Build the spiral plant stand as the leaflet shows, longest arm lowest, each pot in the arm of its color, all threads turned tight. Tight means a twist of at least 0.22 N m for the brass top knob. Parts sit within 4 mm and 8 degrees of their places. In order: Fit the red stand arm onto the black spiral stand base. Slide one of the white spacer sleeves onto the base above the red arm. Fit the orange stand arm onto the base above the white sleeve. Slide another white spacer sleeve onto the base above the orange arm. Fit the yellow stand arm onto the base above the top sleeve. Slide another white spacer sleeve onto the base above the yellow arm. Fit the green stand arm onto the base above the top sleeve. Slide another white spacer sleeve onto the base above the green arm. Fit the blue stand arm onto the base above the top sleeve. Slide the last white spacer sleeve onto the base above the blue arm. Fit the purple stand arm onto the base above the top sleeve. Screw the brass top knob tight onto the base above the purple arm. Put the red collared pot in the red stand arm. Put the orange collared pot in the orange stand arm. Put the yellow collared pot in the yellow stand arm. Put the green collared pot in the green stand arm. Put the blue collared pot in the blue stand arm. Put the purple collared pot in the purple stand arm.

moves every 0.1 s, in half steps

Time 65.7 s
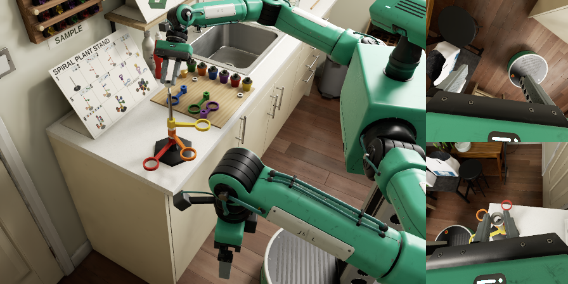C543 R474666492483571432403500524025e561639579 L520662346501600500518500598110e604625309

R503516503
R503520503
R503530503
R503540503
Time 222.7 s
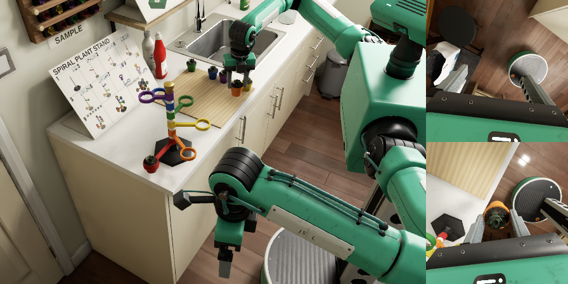C543 R533696535500600501599500515049e590634607 L520662346501600500518500598110e604625309

R535478377497506499500e431468435
R505490375497506499500e416476417
R476502377497506499500e408486401
R449512384500506500500e410498396
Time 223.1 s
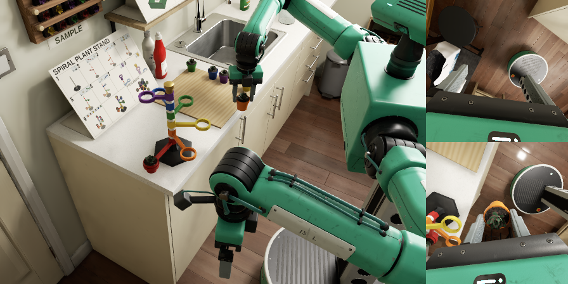C543 R536693506500600501600500510049e573628590 L520662346501600500518500598110e604625309

R432518392498506501500e420506394
R420524401498506501500
R413528410498504501500
R408528418498504501500
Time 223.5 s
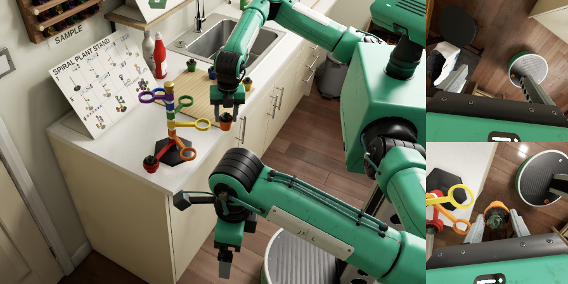C543 R519698484501600501600499506049e557630568 L520662346501600500518500598110e604625309

R405530423499504503500
R405532428499504503500
R412530438499504503500
R436520457
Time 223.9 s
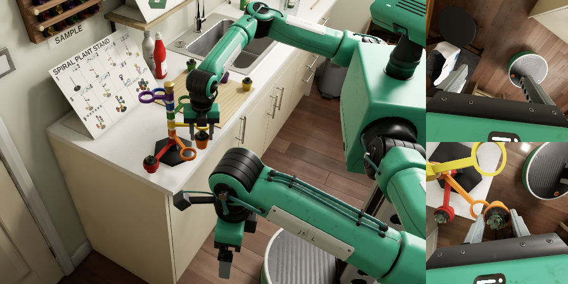C543 R500705469501600500600499503049e548637547 L520663346501600500518500598110e604625309

R460510476
R480504492
hold
R501498502
